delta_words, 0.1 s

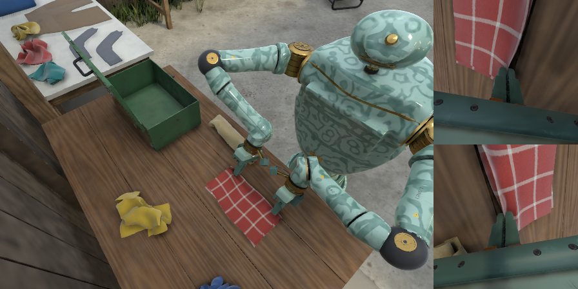R 65 839 479, -37 88 -29, -69 -47 -55, 2. L 194 839 320, -36 89 -29, 70 46 55, 2. Base. Camera 863, -2 81 59, 100 2 0

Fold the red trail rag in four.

R right 1 down 1 away 2 open 12 L right 1 down 1 away 2 tipaway 0 open 12
